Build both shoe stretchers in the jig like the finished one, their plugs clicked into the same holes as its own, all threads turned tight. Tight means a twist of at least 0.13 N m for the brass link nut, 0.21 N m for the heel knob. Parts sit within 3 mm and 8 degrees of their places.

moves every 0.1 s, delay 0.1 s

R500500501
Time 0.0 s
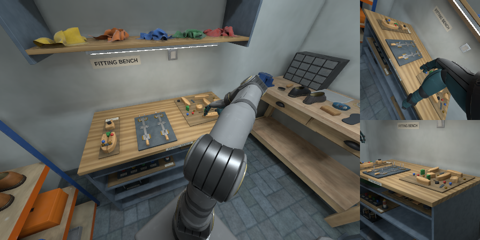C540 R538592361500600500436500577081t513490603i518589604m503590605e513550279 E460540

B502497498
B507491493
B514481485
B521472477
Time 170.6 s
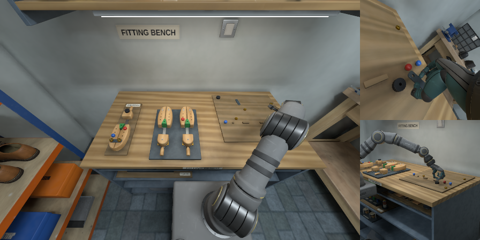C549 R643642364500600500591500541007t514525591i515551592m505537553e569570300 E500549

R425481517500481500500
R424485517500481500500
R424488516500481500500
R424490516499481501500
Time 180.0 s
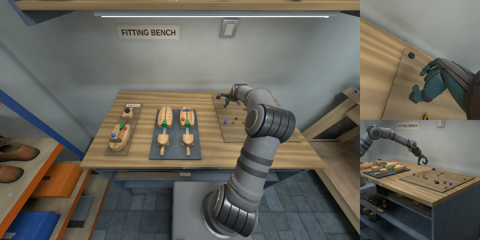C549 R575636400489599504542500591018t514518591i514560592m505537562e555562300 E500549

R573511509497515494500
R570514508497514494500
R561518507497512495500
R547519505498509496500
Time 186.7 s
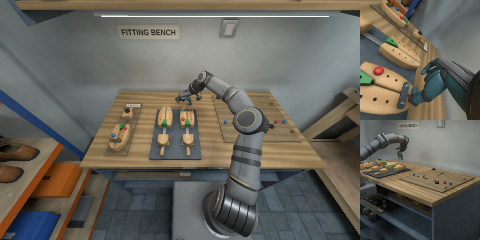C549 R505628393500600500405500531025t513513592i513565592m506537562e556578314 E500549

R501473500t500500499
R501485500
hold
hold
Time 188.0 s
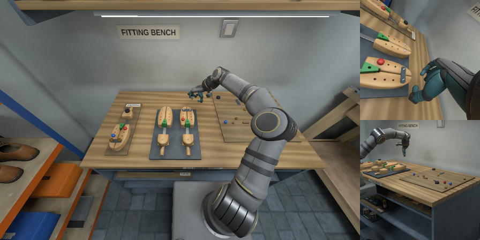C549 R525621391500600500421500561019t514517591i514561592m506537562e564567301 E500549

R575513492500536500500t501500500
R574515492500536499500t501502500
R574517492500535499500t500502500i500501500
R573519492500535499500
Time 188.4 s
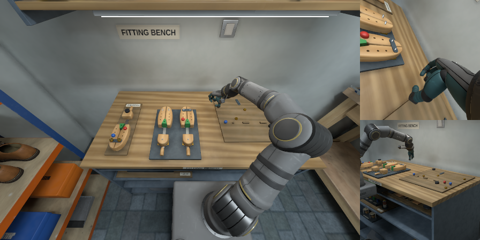C549 R552626387500600500456500590018t514517591i514559591m505537562e567561289 E500549

R572523492500534500500m501500500
R568527493500533500500
R557532494500528500500
R544534496500522499500
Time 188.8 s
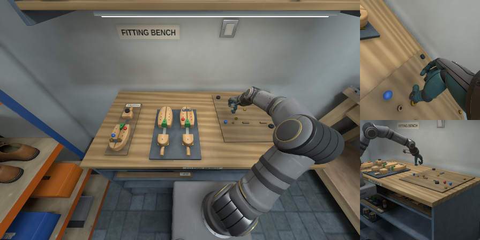C549 R579634384500600500498500600017t514519591i514560591m505537562e567559287 E500549

R527530497500513499500
R514523499500506499500
R505513500
hold
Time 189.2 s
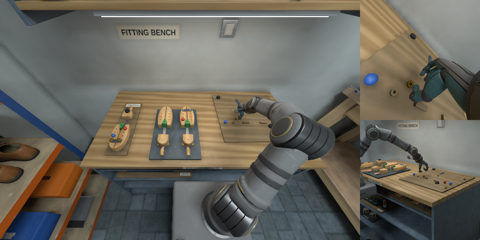C549 R591645383500600500519500598017t514519591i514560591m506537562e568562290 E500549

hold
hold
R499504500
R499510501
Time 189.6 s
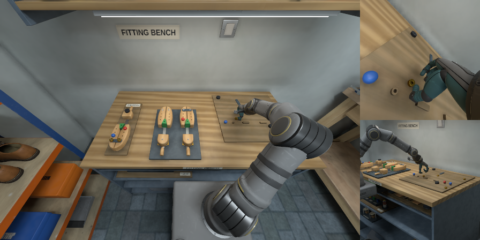C549 R591647383501600500519500598017t514519591i514560591m506537562e568562291 E500549

R499515501499501501500
R499515501
R499513500
R500509500
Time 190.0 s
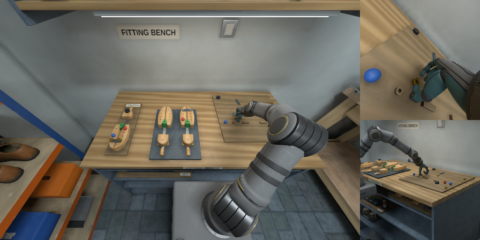C549 R591652383500600499520501598017t514519591i514560591m506537562e569564293 E500549

hold
R500502500
hold
hold
Rt500505500i500495500
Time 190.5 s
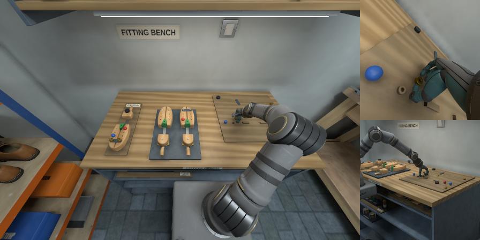C549 R591654383500600499520501598017t514519591i514560591m506537562e569565294 E500549

hold
R501500500t501504500i501495500
Ri501495500
Rt500501500i500495500
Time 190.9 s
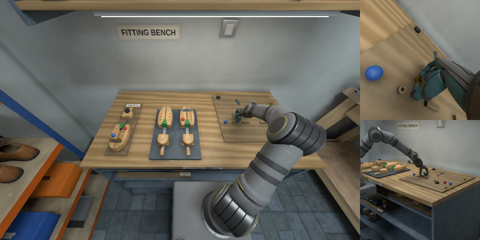C549 R591654383500600499520501598010t514523591i515555591m506537562e569565294 E500549

Rt500502500i500495500
Rt500503500i500495500
Rt500499499i500499499
Rt500502498i500498498m500500499
